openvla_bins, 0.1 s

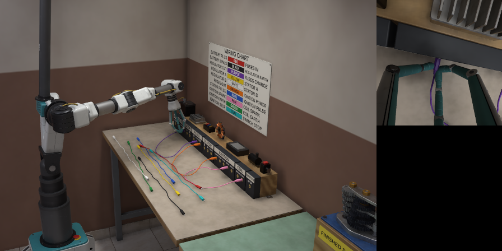R -48 34 2648, 23 92 33, 11 31 -94, 5, tips 0 -19 198, 2 2 200, -5 1 198. Base. Camera 997, 0 -94 -34

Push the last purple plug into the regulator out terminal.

128 128 128 128 128 128 2 128 112 131 148 140 137 109 138 136 128 128 128
